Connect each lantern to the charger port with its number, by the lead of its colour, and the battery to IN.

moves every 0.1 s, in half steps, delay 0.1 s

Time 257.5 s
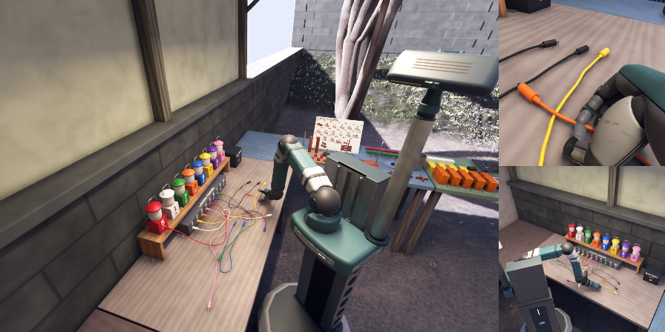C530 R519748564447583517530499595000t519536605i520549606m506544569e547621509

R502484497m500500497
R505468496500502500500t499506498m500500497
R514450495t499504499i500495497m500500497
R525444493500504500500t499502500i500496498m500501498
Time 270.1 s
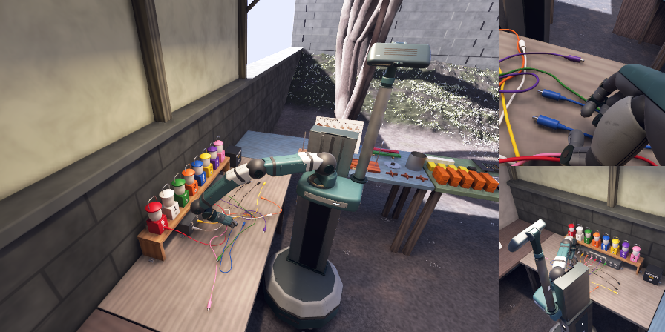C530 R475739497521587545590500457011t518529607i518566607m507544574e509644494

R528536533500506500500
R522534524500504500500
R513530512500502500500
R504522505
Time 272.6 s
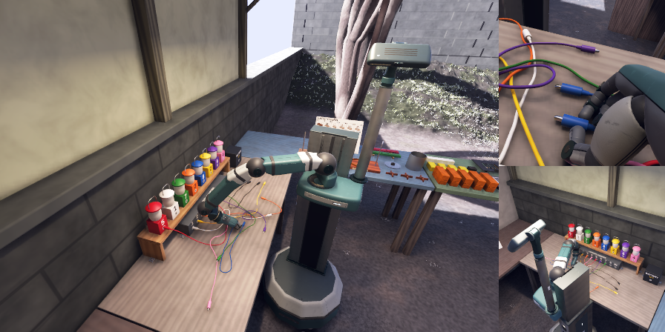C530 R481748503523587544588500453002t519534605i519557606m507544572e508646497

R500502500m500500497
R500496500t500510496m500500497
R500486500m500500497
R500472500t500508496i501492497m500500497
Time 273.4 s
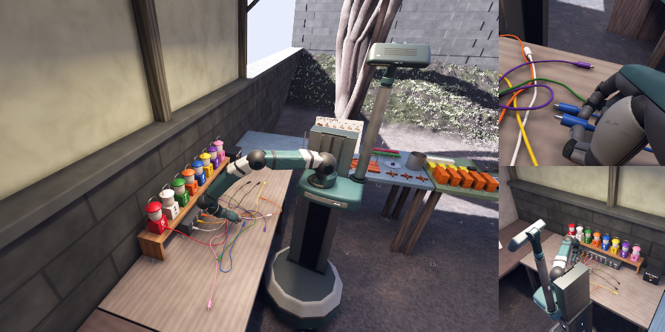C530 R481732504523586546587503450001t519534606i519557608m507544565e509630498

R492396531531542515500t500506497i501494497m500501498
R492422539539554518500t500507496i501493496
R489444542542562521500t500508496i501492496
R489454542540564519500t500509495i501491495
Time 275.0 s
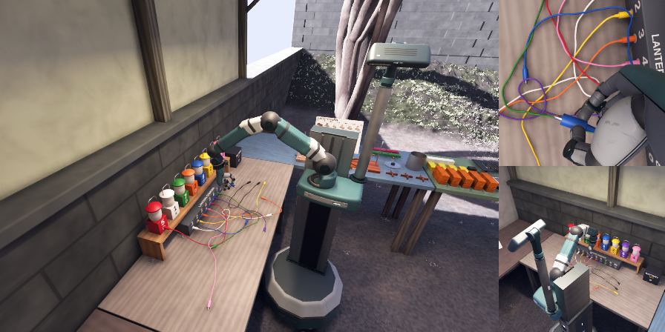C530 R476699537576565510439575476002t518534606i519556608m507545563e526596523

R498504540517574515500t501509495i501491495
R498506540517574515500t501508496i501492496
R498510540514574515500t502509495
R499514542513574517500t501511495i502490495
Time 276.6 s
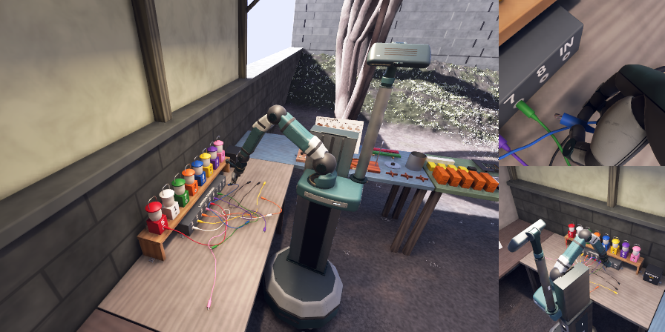C530 R471728571454579458515553583001t519534606i519556608m507545563e533598543

R482578531495538516500
R475558521499516509500
R479534512500504503500
R487518508t501511494
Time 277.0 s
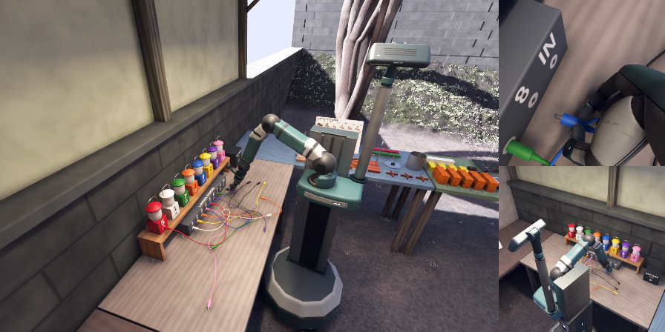C530 R466741576442574466525557579001t519534606i519556608m507545563e527610547

Rt501508496i502493495m500500499
R499502502t500505498i501495497
hold
hold
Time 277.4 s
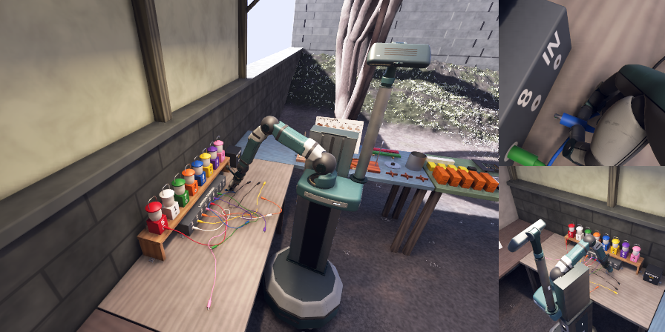C530 R465742576442574466525557579002t519534607i519556608m507545562e527611547

R492500504
R484498508498502499500
R477498511497502498500
R480500510497502498500
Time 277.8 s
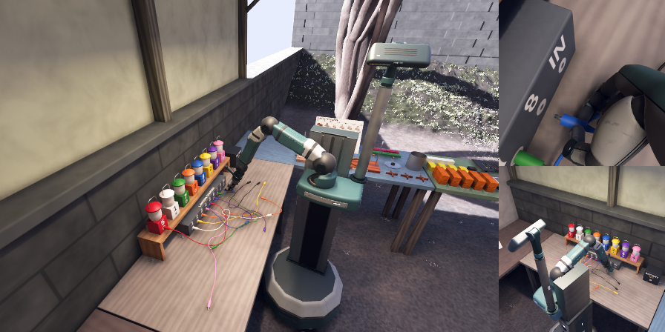C530 R462742578442574465526557578002t519534607i519556608m507545562e526612547

R484500508
R486500505
R488500503
R490498503
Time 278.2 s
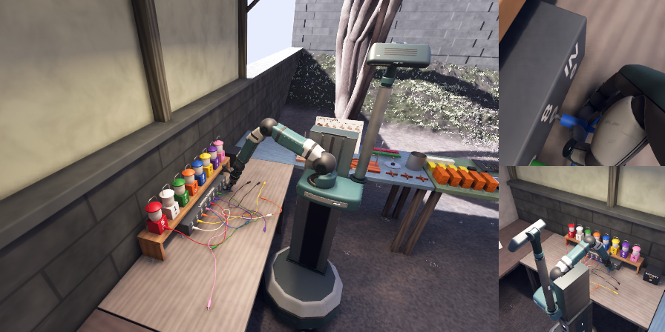C530 R459742579442574465527558577002t518534607i519556608m507545562e525614547

R493498503
Rt501506497i501494497m500500501
Rt502508496i502492496
Ri502491495
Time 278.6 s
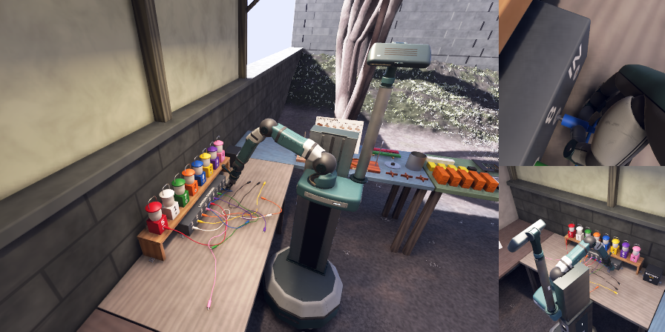C530 R459742579442574465527558577001t518534606i519556608m507545563e525614548

Rt502510495
Rt502514493i502487492
R492498501t504522486i504480485m500500501
R486496502t505527481i506476480
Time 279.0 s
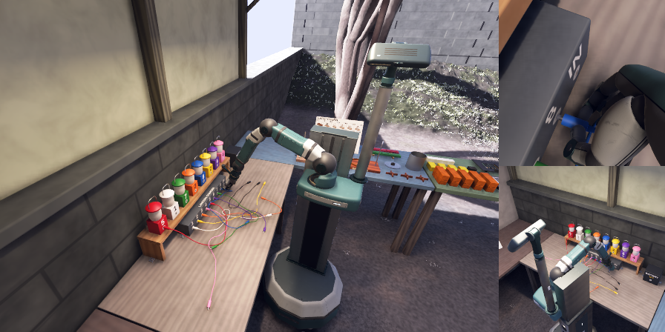C530 R458742579442574465527558577001t518535606i519556608m507545563e525614547

R482496501
R479496502t504527481i506475480m500500499
R476494502
R479496502i506474479
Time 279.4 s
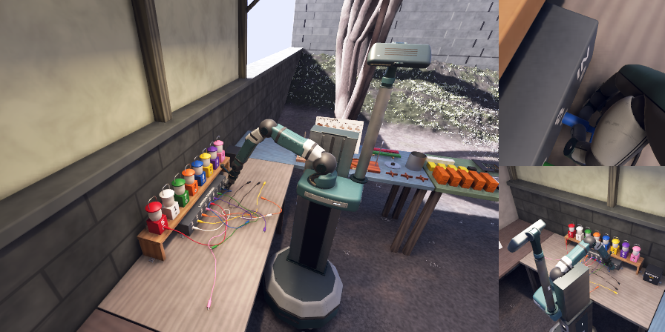C530 R456741579442574465527558577000t518536606i518557608m507545563e525615547

R479496502
R480496500502498501500
R482496501
hold
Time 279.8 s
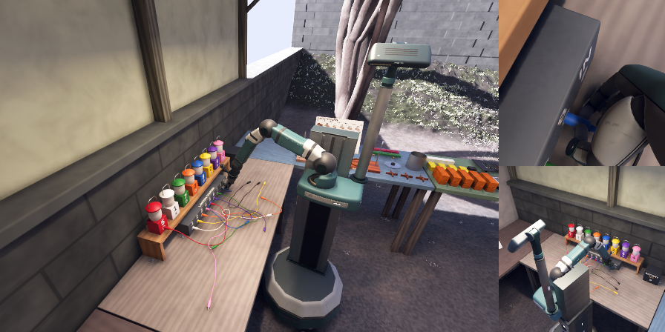C530 R456741579442574465527558577000t517537605i518558608m507545563e524615547

Rt504520487i505479485
Rt501507496i502492496
R484496501t500499500i500501500
R490498500t501496501i500503500
R503500500500500500500t501493502i499504499
R517496500498502499500t500490502i499506499m500499505
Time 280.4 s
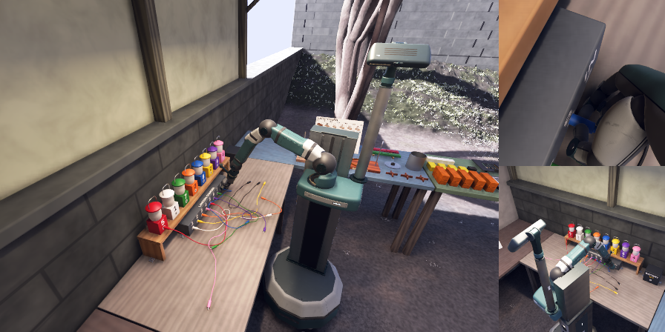C530 R455741579442573465527558577003t517535605i518561609m507545563e524615547

R528488503t500495501m500499506
R537470507500504500500i500503500m500500507
R545456506503500500500i500500499m499500506
R540442482510478500500i500499500m499500505
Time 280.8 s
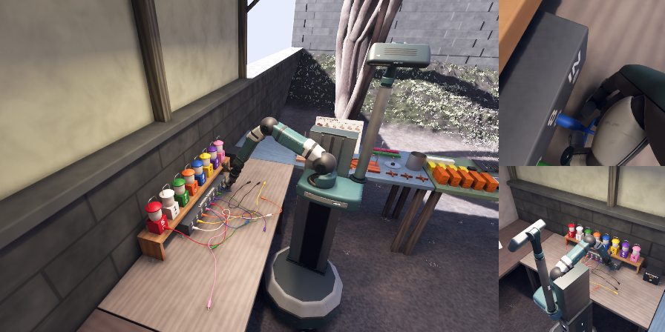C530 R461737580441574466529558576011t517529607i517566608m507544569e528608547

R527438453518454499500m500499504
R513446435524438498500m500500502
R504460426527432497500
R499472423530430497500m500500501
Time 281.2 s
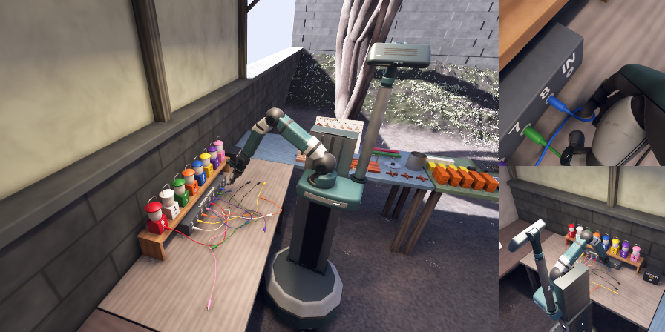C530 R467725570456580459500545589011t517529607i517565608m506543574e533595541

R499478420530430497500
R499482420531432498500
R500486421531432498500
R500490421533432499500
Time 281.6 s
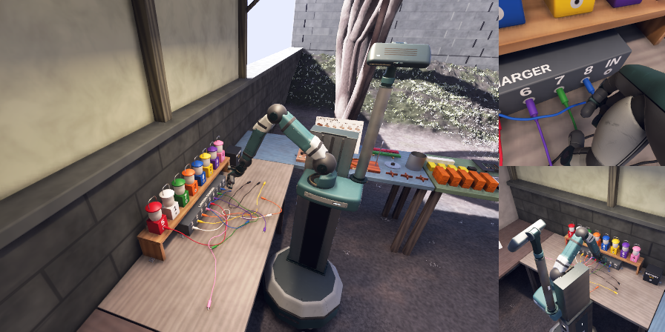C530 R468721554478590462455525586010t517529607i517565608m506543574e534590532

R500496421534432500500
R502500422534434500500
R503504421534434500500
R505508422536434501500
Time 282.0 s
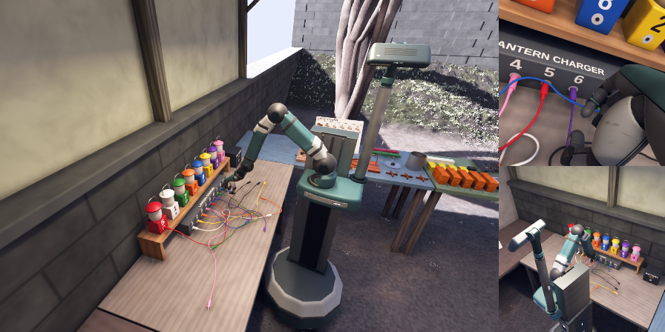C530 R469721539493598480418506557010t517529607i517565608m506543574e532588524

R505512422538434503500
R506518423538436503500
R508522421539436504500
R508526421540436507500
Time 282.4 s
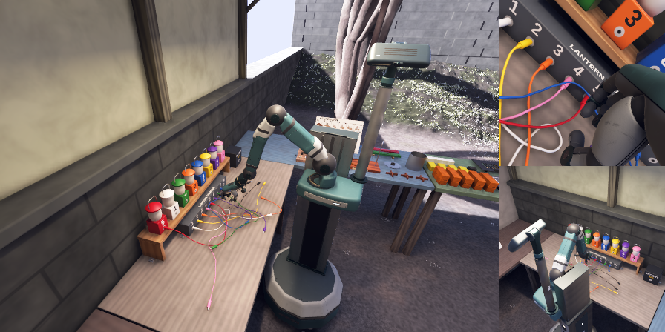C530 R471724525495600506401495512010t517529607i517565608m506543574e529589516

R509530423541436508500
R511536424540438509500
R514540423542438511500
R514546423542438513500
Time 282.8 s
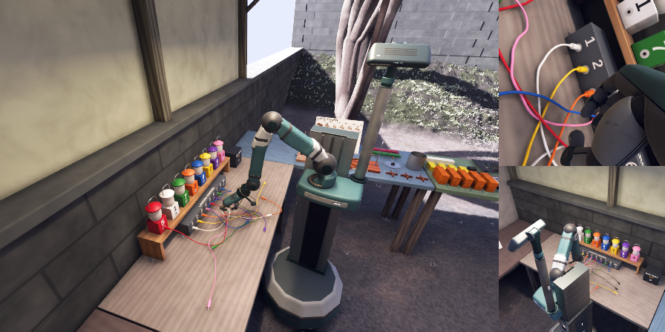C530 R472730510481593530407492463010t517529607i517565608m506543574e523596506

R512552429541444512500
R509560450529460508500
R505560469515478506500
R503546485
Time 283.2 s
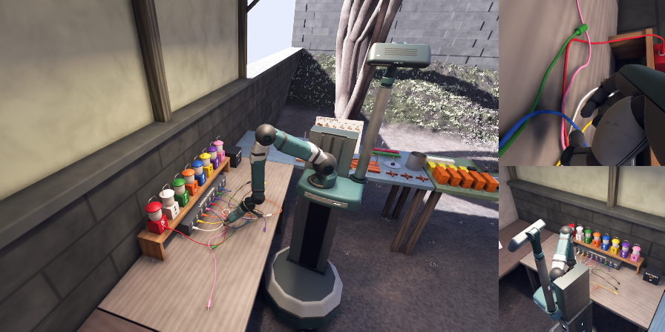C530 R474742498461582542426500432010t517529607i517565608m506543574e516610498

R502530494502498501500
R501516498
R500510500
Rt501500500
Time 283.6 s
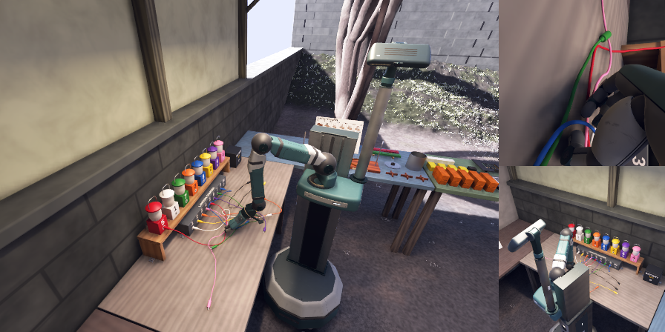C530 R474747497459581542428500431010t517529607i517565608m506543574e514614497

Rt501500500
hold
hold
Rt501505500i500495500
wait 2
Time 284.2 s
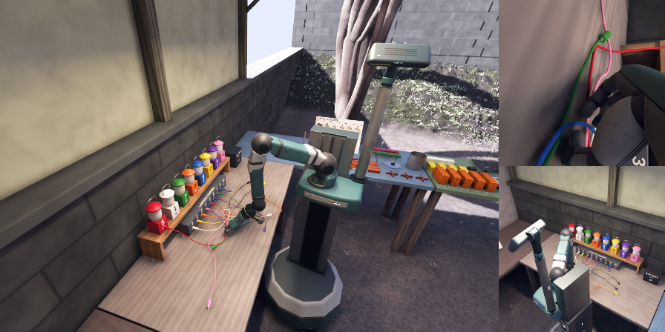C530 R474747497458581542428499431006t517532606i518563608m506543574e514614497

Ri501495500
R503506502
Rt500498500i500495500
Rt500496500i500495500
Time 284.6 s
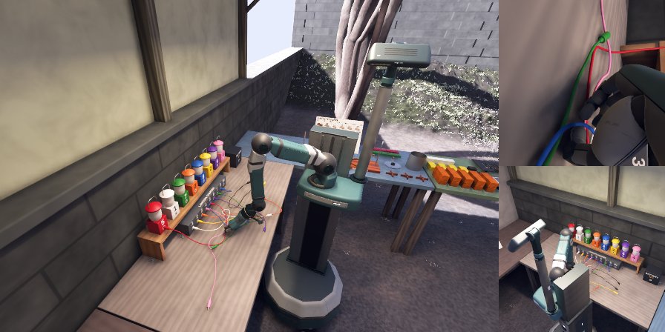C530 R474747497458581542428499431003t517534606i518560608m506543574e514614497

hold
Ri500495500
Rt500501500i500499500
Rt501504499i501498499m500500498
Rt501507498i501496498m500500497
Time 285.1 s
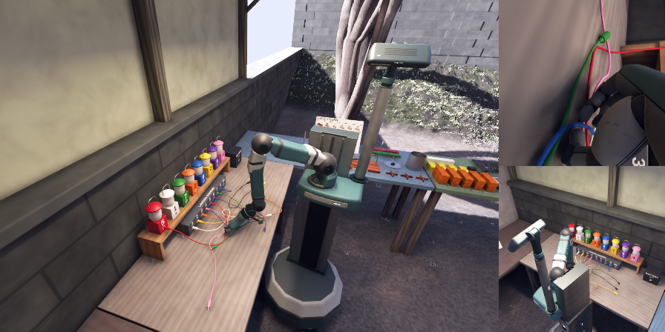C530 R474747497458581542428499431005t517531606i518558607m506543574e514614497

Rt501507498i501495498
Ri501495498m500500497
Rm500500497
Rt500502499i500496499m500500497
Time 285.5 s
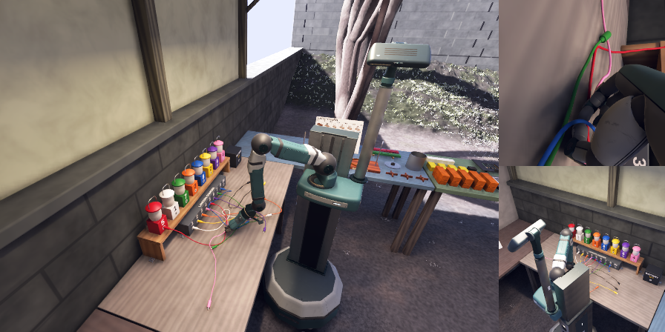C530 R474747497459581542428499431000t518538604i519554605m506543571e514614497

R502502501t500502499m500500497
R500498500t500503499m500500497
R495490496500500497500i500497500m500500497
R491476491497500498500i500497500m500500497
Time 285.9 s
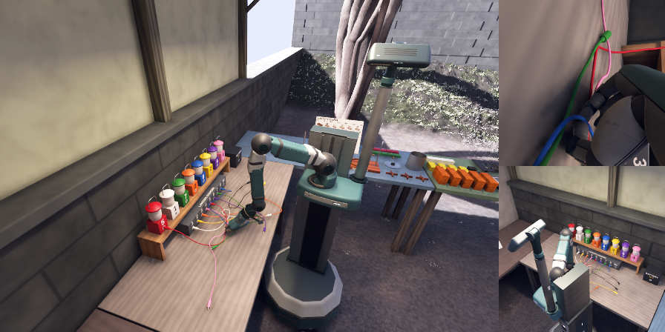C530 R474747497459581542428500430000t518538604i519552605m506543567e514613497

R487458483495502496500t500501500i500498500m500500497
R483442475491504496500t500500501i500499501m500501498
R482430474487508493500t500501501m500501500
R485424477484512491500m500501501
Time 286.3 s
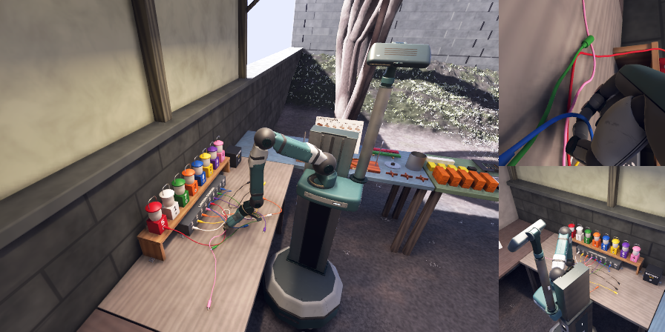C530 R471737492462584539427498432000t518538605i519552607m507544564e520602495

R490420480481516489500i500498500m500500502
R496418482477522488500t500502499
R501420481471528486500
R507422480467534484500
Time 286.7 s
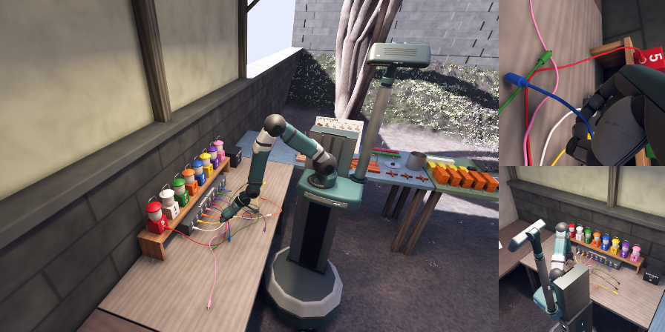C530 R470720488474592529418495443000t517538606i519552608m507544565e532586496

R514428473465536484500t501503499
R525438466461538486500
R533458455459538488500
R538480444459536488500i501497498
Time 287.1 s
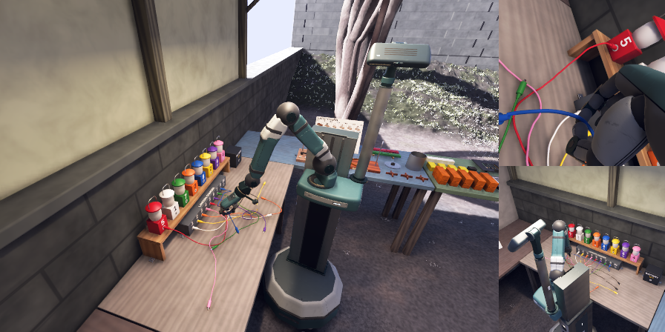C530 R474706481490599508405492470000t517538606i519552608m507544565e544576496

R541502441458534489500
R543518440460534491500t501504499
R543532445463530490500i501496498m500501499
R542544449468524489500t501505498m500501498
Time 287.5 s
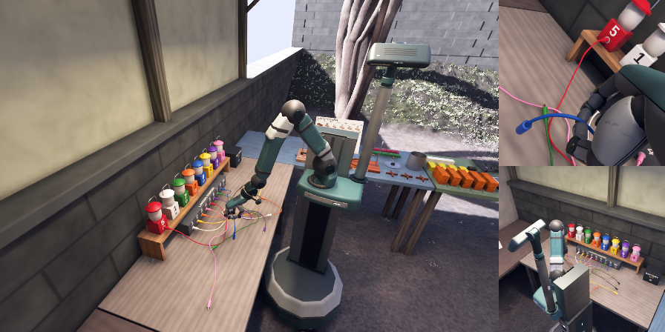C530 R483707468496598480400495497000t517539605i520552608m507544566e544577491

R541554461474518491500i501495497
R538564478479516495500i500495497m500500498
R533570499482518497500t500502499i499497498m500500499
R526574519484520498500i499497499m500500501
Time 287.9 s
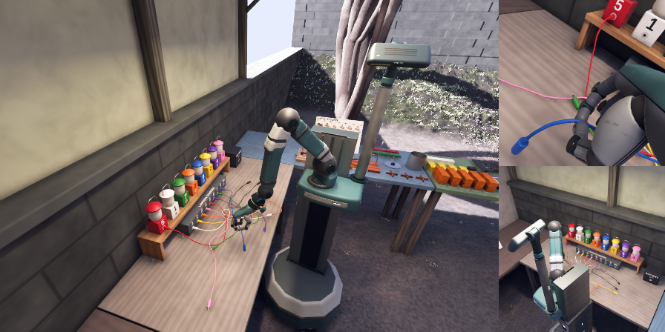C530 R491720461497593463401501511000t517539605i520552608m507545563e534586484

R517572535484522501500
R512568545488522503500m500499502
R507564552490520503500
R506562556492520504500m500500501
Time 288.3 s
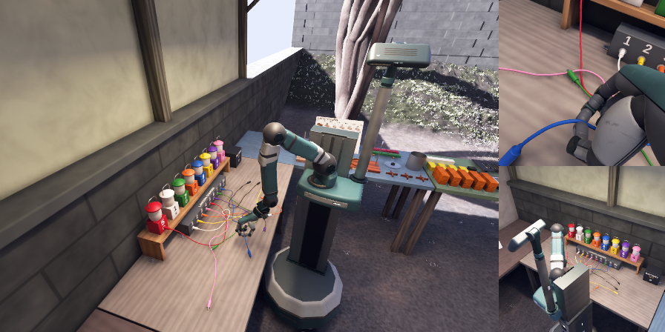C530 R495734468489589455404502527000t517539606i519552608m507544565e521603486

R504556552495518504500m500500501
R502546546496514505500
R501532533499510504500
R502518521
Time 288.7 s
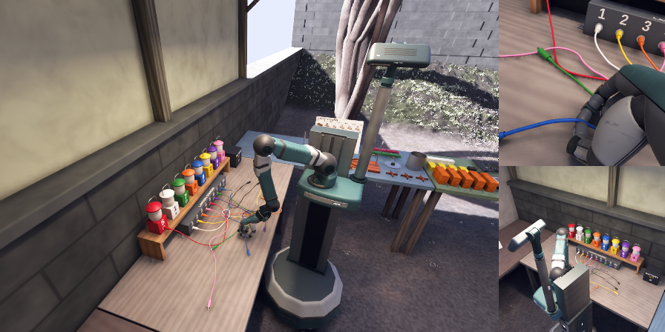C530 R495745478481587454408500538000t517539606i519552608m507544566e514616491

R500508510
hold
hold
hold
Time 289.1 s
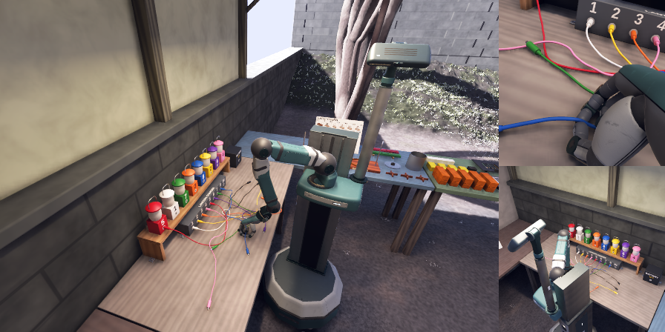C530 R495747480480587454408500540000t517539606i519552608m507544566e514617491

Rt501501500i501499499m500500501
Rt501497500i500505499m500500502
Rt501491502i499511500m500500507
Rt500490501i498512500m500499507
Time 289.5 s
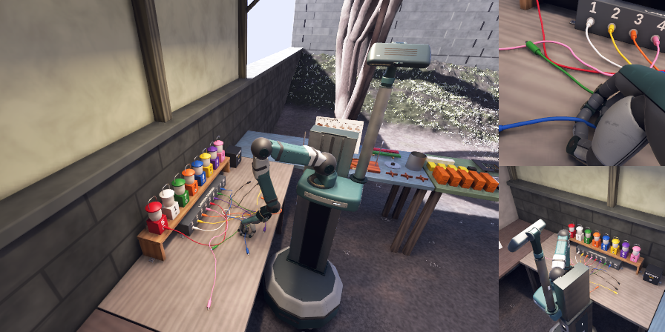C530 R495747480480587455408500540000t518538606i519554607m507544567e514617491

Rm500500506
hold
hold
Ri500501500
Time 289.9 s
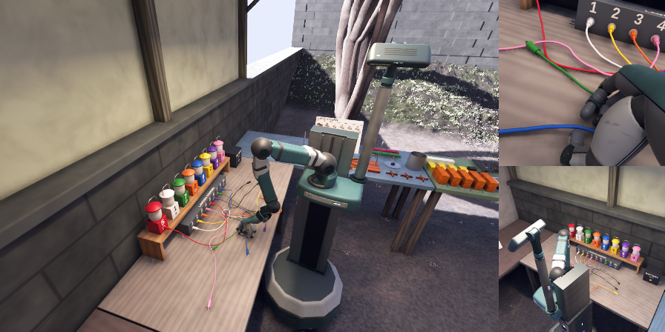C530 R495747480480587454408500540010t518529607i518564608m507544574e514617491

R500492500
R500478500
R497464483500496500500
R492458453500488500500
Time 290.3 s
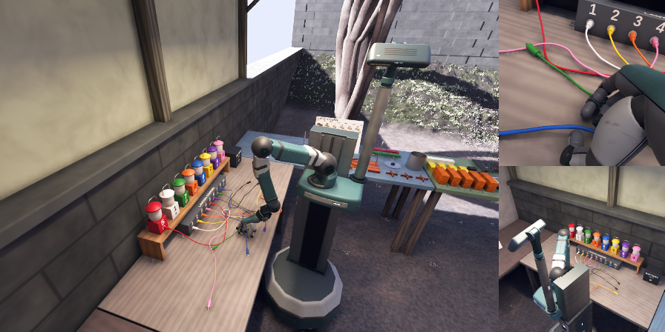C530 R495744479480587454408500539011t517529607i518565608m507544574e515612491

R491464437500484500500
R493476445500488500500
R495488466498492499500
hold
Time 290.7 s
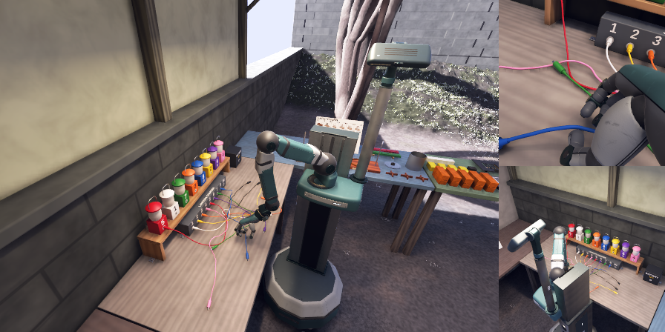C530 R494737469485587453405500530011t517529607i518565608m507544574e520606485

R501500496
hold
hold
hold
R514506478500492500500t499495500i499505500
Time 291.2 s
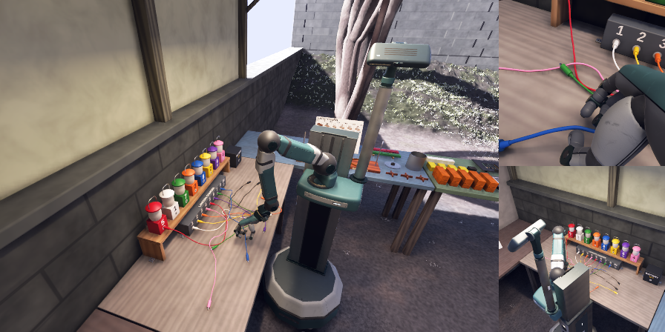C530 R494737467485587452405500530011t517529607i518565608m507544574e520606484

R530512455500486500500
R536514444500482500500
R533512447500484500500t500498500
R521508468500490500500
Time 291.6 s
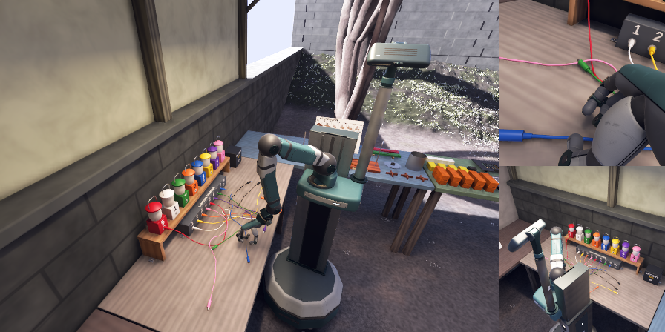C530 R499739459490587451402500520018t517524607i517570608m507544574e522609476

R509502487
hold
hold
hold
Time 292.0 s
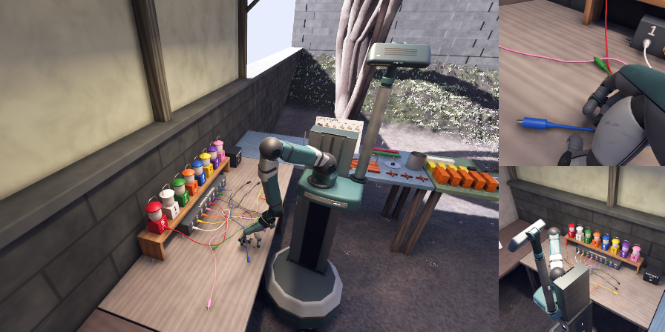C530 R501740456492587451401500517018t517524607i517570608m507544574e522609474

hold
R498504489500498500500t500501500i500499500
R495506476500494500500t500503499i500497499m500500499
R494512461500492500500t500502500i500499500m499500500
R494518451500490500500t500503499i500497499m500500499
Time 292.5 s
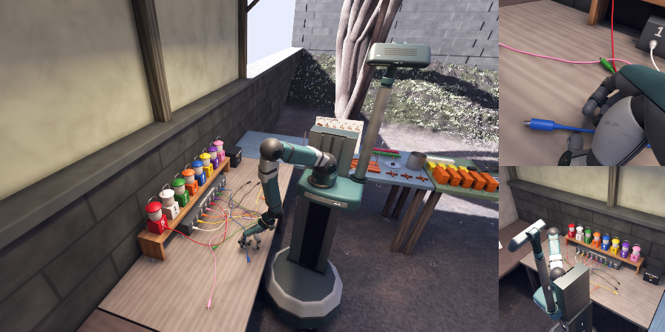C530 R501741451493587450401500513016t517525606i517568607m506544573e523610471

R494524454500490500500t500503500i500497500m500500501
R496528465500492500500t500501500i500498500
R497524480t500503499i500496499m500500498
R500518493t500499500i500499500m499500500
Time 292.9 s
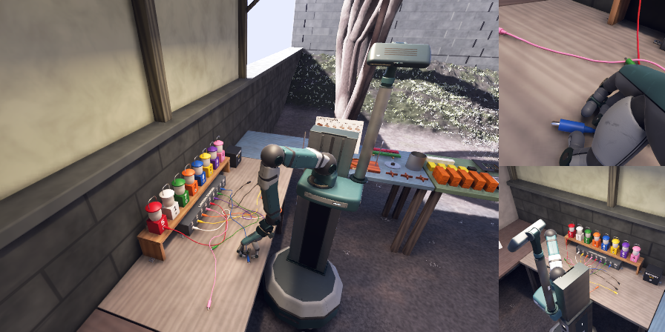C530 R500747444496587450400500508012t517528606i517566607m506544574e523615466

R501512498t500502499i500497499m500500499
R500508500t500499501i500500501m500500502
Rt500502500i500498499m500500499
Rt501504500i501495499m500500497
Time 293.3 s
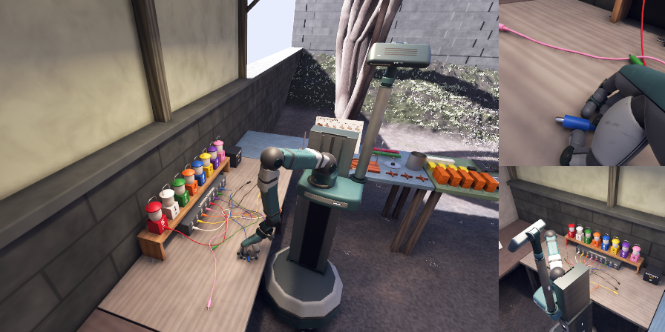C530 R500748443496586450400500508010t517529605i518564607m506544573e523617466

Rt501505499
Rm500500497
Ri500500501m500500497
Rt499500501i499502501m500500497
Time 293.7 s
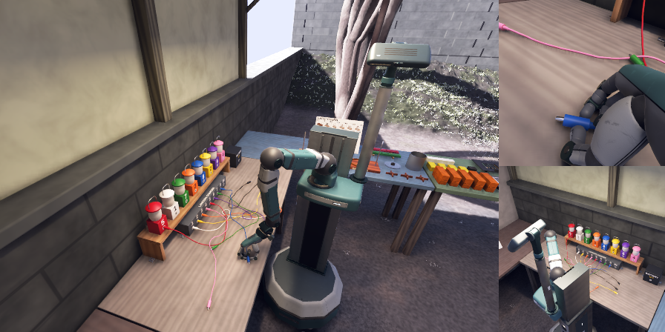C530 R500748443496587450400500508004t519533604i519560605m506544569e523617466

Rt499498502i499501502m500500497
Rt499502500i500498500m500500499
Rt500507498i501493498
Rt501510496i502491496m500501499
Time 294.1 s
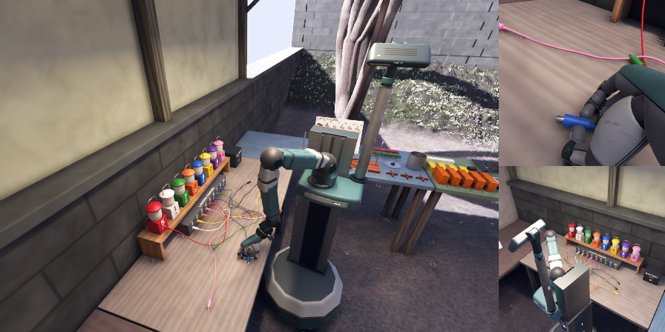C530 R500748443496587450400500508002t519534605i519559606m506544567e523617466

Rt500509496m500501498
R499500502t500511496i501491497m500500497
R496494502i501490496m500500497
R493484503498504499500m500501498
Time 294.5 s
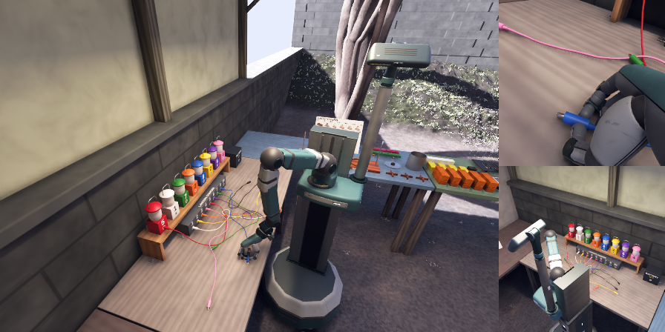C530 R499748444496587450400500508000t519536605i519558607m506544564e523616466

R486472505498506496500
R480450510496512492500t500506497i501494497m500501499
R471430516494516491500t500504498i501495498
R464410529491524489500
